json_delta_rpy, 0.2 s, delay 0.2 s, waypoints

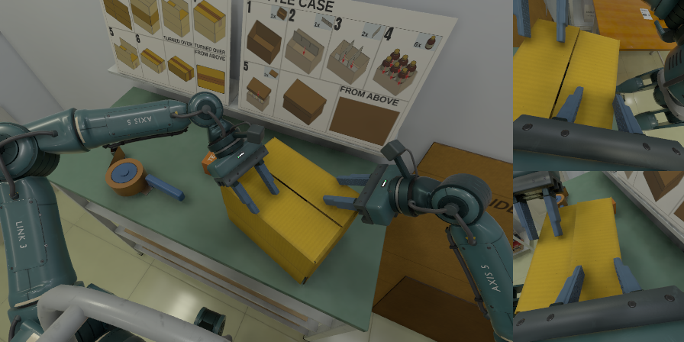R 486 -97 212, 17 75 -64, 97 -23 -1, 50. L 409 37 209, -24 -67 -71, -94 34 0, 50. Base. Camera 167 -62 679, 52 24 -82, 41 -91 -1

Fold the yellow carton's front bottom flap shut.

{"right": {"position": {"x": -5.5, "y": 10.8, "z": 1.8}, "rotation": {"roll": 1.5, "pitch": 0.5, "yaw": 8.5}}, "left": {"position": {"x": -0.1, "y": 0.0, "z": -3.7}, "rotation": {"roll": 0.5, "pitch": 0.1, "yaw": -0.2}}, "base": {"forward": -0.5, "left": -0.1, "turn_left": 0.0}}
